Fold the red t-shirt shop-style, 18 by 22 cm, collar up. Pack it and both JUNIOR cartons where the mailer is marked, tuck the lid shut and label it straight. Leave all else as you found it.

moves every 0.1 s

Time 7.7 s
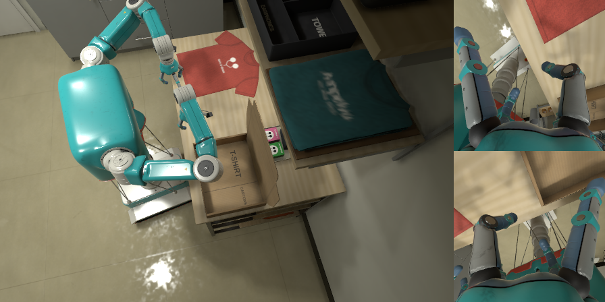C567 R460763396500600500417500445055t500466623i594500610m500534623r406500610e484724327 L434763456500600500584500555055t500534623i594500610m500466623r406500610e403717519

B481511583
B485513573
B490515559
R500499500 L501499500 B496516542
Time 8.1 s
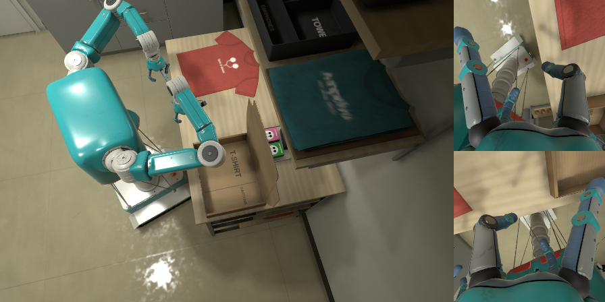C567 R454763405500600500425500433055t500466623i594500610m500534623r406500610e487724341 L420763460500600500575500566055t500534623i594500610m500466623r406500610e379717519

R500499499500501500500 B500518530
B502519529
B503519540
B504521550
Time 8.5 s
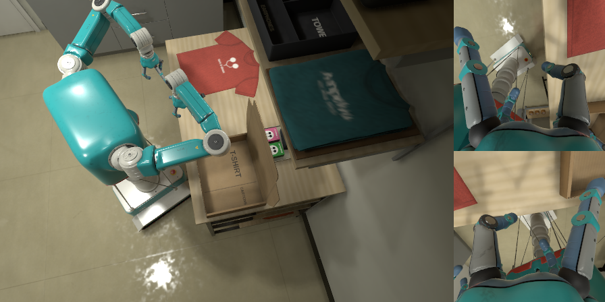C567 R452763413500600500432500426055t500466623i594500610m500534623r406500610e491724352 L413762465500600500568500574055t500534623i594500610m500466623r406500610e366717518

B504522556
B504524559
B504526555
B504528547
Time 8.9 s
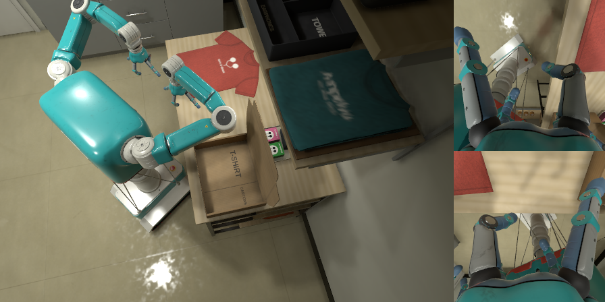C567 R448763429500600500448500415055t500466623i594500610m500534623r406500610e498724376 L400763472500600500553500585055t500534623i594500610m500466623r406500610e343717515

B504530534
B503532521
B504533506
B511534508
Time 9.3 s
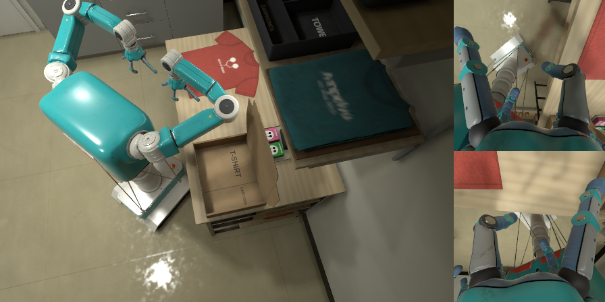C567 R447763435500600500453500412055t500466623i594500610m500534623r406500610e500724388 L396763475500600500547500588055t500534623i594500610m500466623r406500610e334717513

R499499499 B523534511
B536534513
B547534521
B555534528
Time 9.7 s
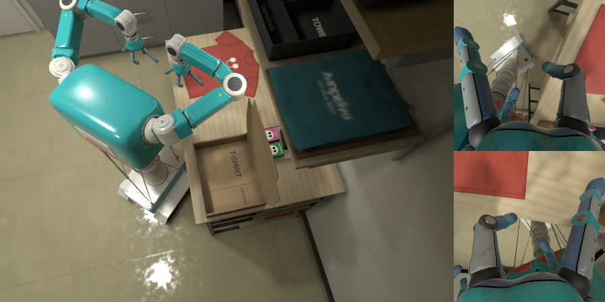C567 R451763458500600500465500406055t500466623i594500610m500534623r406500610e508724414 L395762491500600500535500593055t500534623i594500610m500466623r406500610e329717521

B561535531
B563536533
B561536532
B556537526
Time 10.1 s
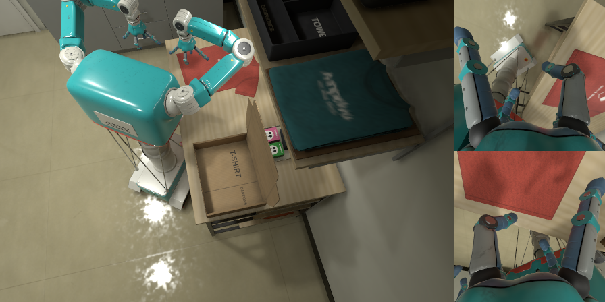C567 R454763493500600500480500402055t500466623i594500610m500534623r406500610e518724458 L394763517500600500520500598055t500534623i594500610m500466623r406500610e324717535

B548538517
B537539507
B524540496
R499497496
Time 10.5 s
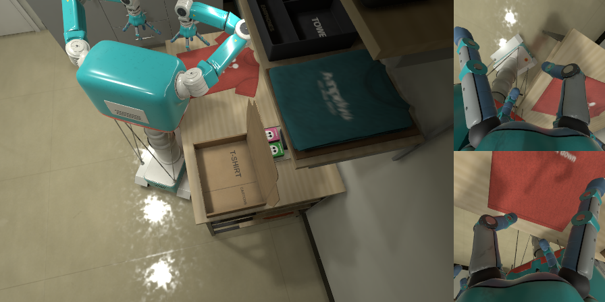C567 R454763511500600499488499401055t500466623i594500610m500534623r406500610e521724485 L392763530500600500512500599055t500534623i594500610m500466623r406500610e321717544

hold
L501498497
hold
hold
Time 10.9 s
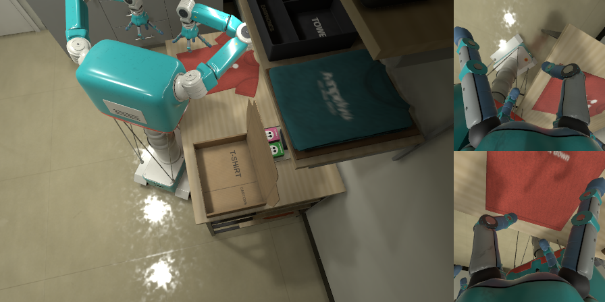C567 R457763508500600500484500401055t500466623i594500610m500534623r406500610e522724481 L395763530500600500517500599055t500534623i594500610m500466623r406500610e325717548

hold
hold
hold
hold
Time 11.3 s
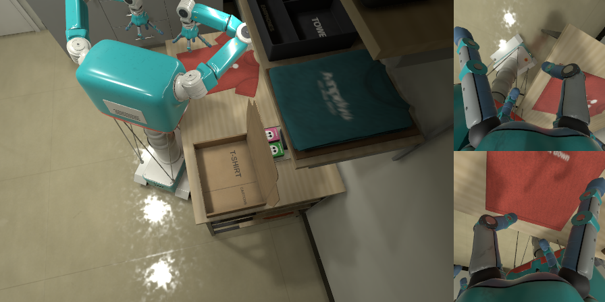C567 R457763508500600500484500401055t500466623i594500610m500534623r406500610e522724481 L396763530500600500517500599055t500534623i594500610m500466623r406500610e325717548

hold
R502499500 L501499498 B500500500
R505499502500499500500e503493495 L503500498500499500500
R511499506e506489491 L508501497500498500500
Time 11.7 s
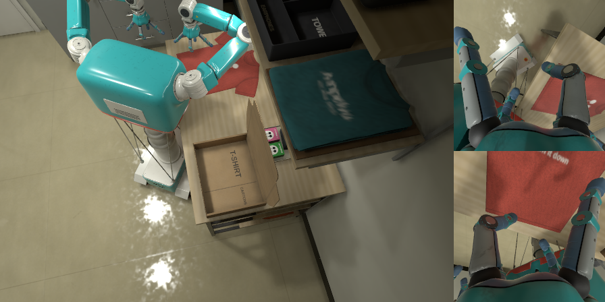C567 R458763509500600500484500401055t500466623i594500610m500534623r406500610e523723480 L397763531500600500516500599055t500534623i594500610m500466623r406500610e326717548

R514498508500498500500e507494491 L509501494500498500500
R519499510500497500500 L512502493500497500500
R525501515500497500500 L517505494500497500500
R531503518500496500500 L521507493500496500500
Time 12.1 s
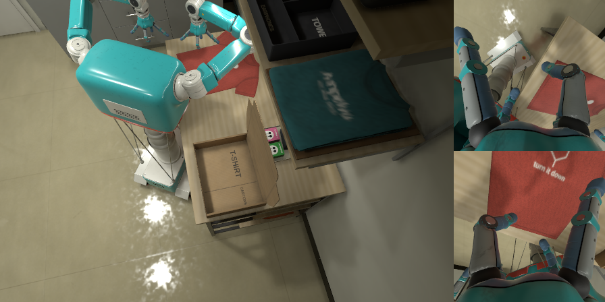C567 R468764515500600499488499401055t500466623i594500610m500534623r406500610e526723476 L403765528500600500511500599055t500534623i594500610m500466623r406500610e332717549

R534504518501495500500 L523508491500495500500
R535506518501495500500 L523509491500494500500
R535507520500495500500 L523510492500494499500
R534509520500495499500 L522511493500494499500
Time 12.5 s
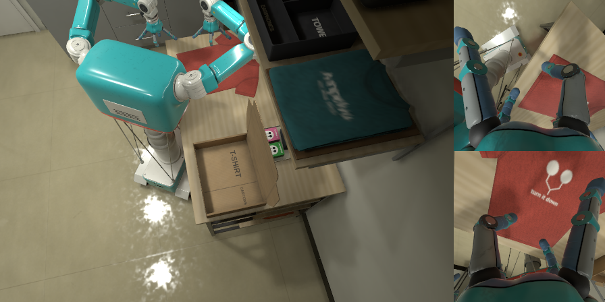C567 R483767524500600499496499400055t500466623i594500610m500534623r406500610e531726471 L413770524500600500502500600055t500534623i594500610m500466623r406500610e343719549

R532510518500495499500 L521512493501495500500
R531512517501495500500 L521513493501495500500
R530512517501494500500 L520514494500494500500
R529514516500494500500 L518514495500494500500
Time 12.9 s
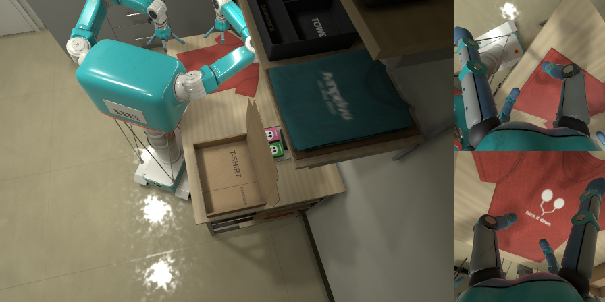C567 R497773532500600500505500400055t500466623i594500610m500534623r406500610e532729469 L422776521499600500494500600055t500534623i594500610m500466623r406500610e353722548

R528514516500495500500 L517515496500494499500
R527515514501495500500 L516515497500494499500
R526516513501495499500 L515515497500494500500
R525517513500495499500 L514516497500495500500
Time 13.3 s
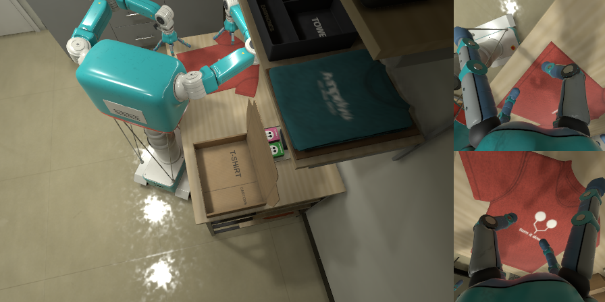C567 R509780538500600500512500401055t500466623i594500610m500534623r406500610e532733470 L429784520500600500485500599055t500534623i594500610m500466623r406500610e360726546

R524518513500495500500 L514516499500495500500
R523518512501494500500 L512517500500494500500
R522518511501494500500 L512517500500495499500
R521519509500495500500 L510518500500496499500
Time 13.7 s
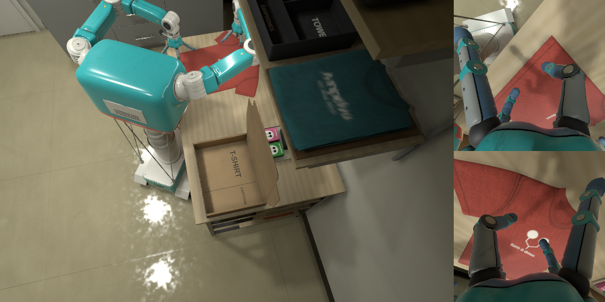C567 R519789544499600500521500402055t500466623i594500610m500534623r406500610e531737472 L435792521500600500477500597055t500534623i594500610m500466623r406500610e366731545

R519521508500496499500 L509518501500496500500
R515521507500496499500 L507517501500497500500
R512520505501496500500 L505515501500498500500
R509517504501497500500 L504513501501498500500
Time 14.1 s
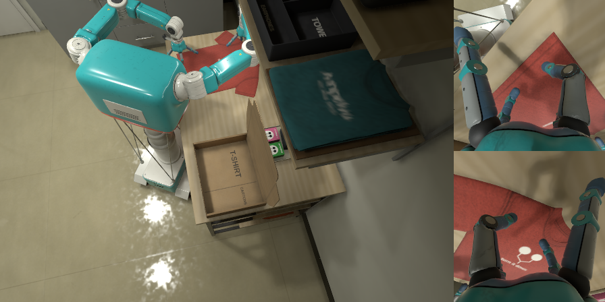C567 R526798547500600500526500404055t500466623i594500610m500534623r406500610e529742474 L438800521500600500473500596055t500534623i594500610m500466623r406500610e369735544

R507514503500498500500 L503510501501498500500
R504509501 L501506500
R502505500 L501503500
hold
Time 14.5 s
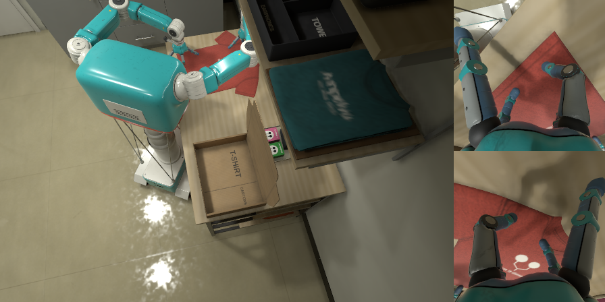C567 R527803548500600499528500404055t500466623i594500610m500534623r406500610e528744475 L439803522500600500472500596055t500534623i594500610m500466623r406500610e370737543

hold
hold
R500498500
hold
R499499499 L499499499
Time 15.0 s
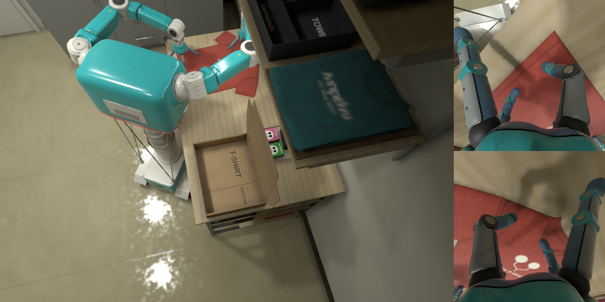C567 R528803548500600500528500404055t500466623i594500610m500534623r406500610e528744476 L439803522500600500472500596055t500534623i594500610m500466623r406500610e370737543

R499501499 L499501499
R500503499 L500503499
R500504499 L500504499
R500504499 L500504499
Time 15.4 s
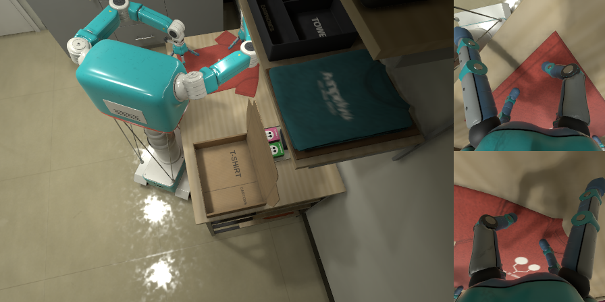C567 R528804548500600500528500404055t500466623i594500610m500534623r406500610e528745475 L439804522500600500472500596055t500534623i594500610m500466623r406500610e370738543

R499504499 L499504499
R499503500 L499503499
R500502500 L500502500
R500500499 L500500500
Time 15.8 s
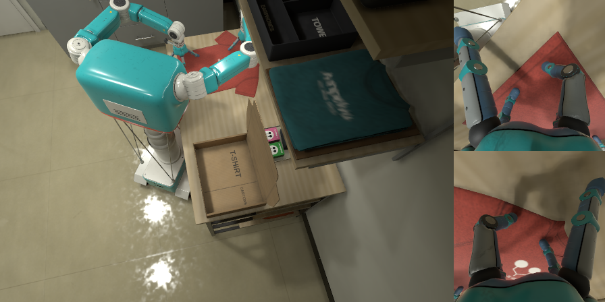C567 R527806548500600500528500404055t500466623i594500610m500534623r406500610e527746476 L439806522500600500472500596055t500534623i594500610m500466623r406500610e370739543

hold
hold
hold
R499500500 L500500499
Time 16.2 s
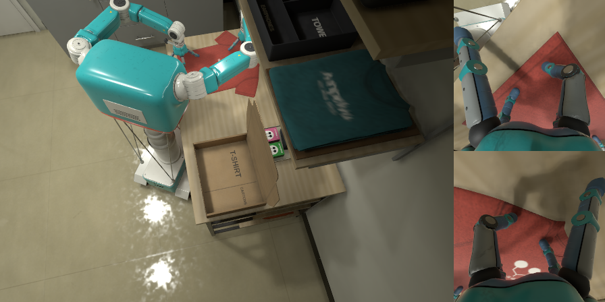C567 R527806548500600500528500404055t500466623i594500610m500534623r406500610e527746476 L439806522500600500472500596055t500534623i594500610m500466623r406500610e370739543

R499501501 L500501499
R499501502 L500501499
R499501502500499500500 L500501499
hold
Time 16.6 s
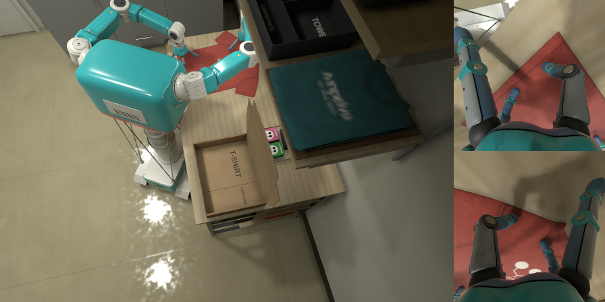C567 R527807549500600500528500404054t500467623i594500610m500535623r406500610e526746477 L439807522500600500472500596055t500535623i594500610m500466623r406500610e370740543

Rm500499500
Rt500497501
Rm500498501 Lt500499500
Lm500499501
